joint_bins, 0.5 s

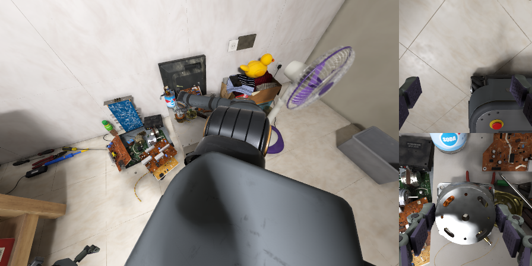R joints -10 57 78 33 -49 49, 458 -635 125, 39 -40 -83, -72 -69 0, 76. L joints 0 0 101 0 -101 0, 423 216 92, 0 0 -100, 0 -100 0, 106. Torso joints 384. Camera 80 -68 787, 22 -53 -82, -92 -39 0

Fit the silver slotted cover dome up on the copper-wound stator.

135 116 116 119 136 121 159 128 128 128 128 128 128 255 128
